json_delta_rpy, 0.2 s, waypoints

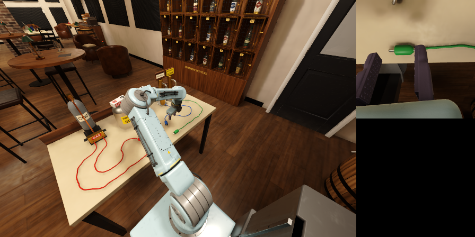R 506 -356 886, 18 3 -98, 16 -99 0, 45. Base. Camera -2 124 1469, 52 -54 -67, -72 -70 0

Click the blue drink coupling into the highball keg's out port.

{"arm": {"position": {"x": 32.9, "y": 4.2, "z": -25.8}, "rotation": {"roll": 0.1, "pitch": -1.4, "yaw": -16.6}}, "base": {"forward": 0.0, "left": 0.1, "turn_left": 0.0}}
